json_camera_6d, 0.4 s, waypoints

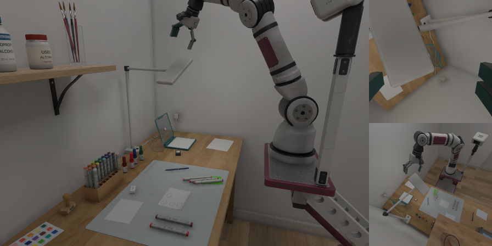R -18 -414 1207, -36 74 57, -62 -65 44, 120. Camera 1384, 0 -96 -29
{"arm": {"position": [-0.018, -0.414, 1.207], "rotation": [-0.695, 0.195, -0.692, -0.622, -0.646, 0.442], "gripper": 0.120}}

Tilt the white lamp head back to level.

{"arm": {"position": [-0.014, -0.395, 1.221], "rotation": [-0.703, 0.195, -0.684, -0.617, -0.646, 0.451], "gripper": 0.082}}
